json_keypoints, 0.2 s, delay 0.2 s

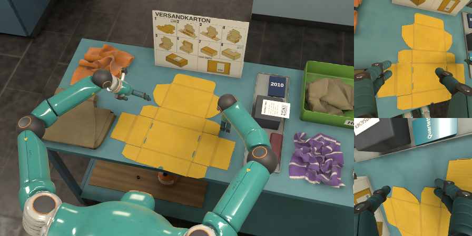R 669 -230 881, 37 -4 -93, -92 11 -37, 91, tips 0 -56 146, 12 52 147, -12 52 147. L 628 154 978, 35 -32 -88, -15 -95 28, 91, tips 0 56 146, 12 -52 147, -12 -52 147. Base. Camera -241 -281 2287, 52 16 -84, 22 -97 -5
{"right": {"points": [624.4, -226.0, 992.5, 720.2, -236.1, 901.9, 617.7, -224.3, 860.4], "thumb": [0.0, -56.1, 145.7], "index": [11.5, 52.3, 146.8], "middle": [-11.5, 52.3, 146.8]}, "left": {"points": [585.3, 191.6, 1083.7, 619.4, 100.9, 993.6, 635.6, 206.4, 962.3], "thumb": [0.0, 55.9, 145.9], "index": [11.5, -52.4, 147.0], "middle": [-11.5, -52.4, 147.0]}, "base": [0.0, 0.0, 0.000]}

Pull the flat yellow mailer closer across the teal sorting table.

{"right": {"points": [624.4, -226.0, 992.5, 719.5, -236.1, 901.6, 618.3, -224.4, 860.7], "thumb": [0.0, -54.0, 145.9], "index": [11.5, 53.2, 146.8], "middle": [-11.5, 53.2, 146.8]}, "left": {"points": [605.6, 174.8, 1004.2, 645.6, 79.0, 922.5, 665.9, 181.5, 886.9], "thumb": [0.0, 53.9, 146.1], "index": [11.5, -53.5, 146.9], "middle": [-11.5, -53.5, 146.9]}, "base": [0.0, -0.1, 0.000]}
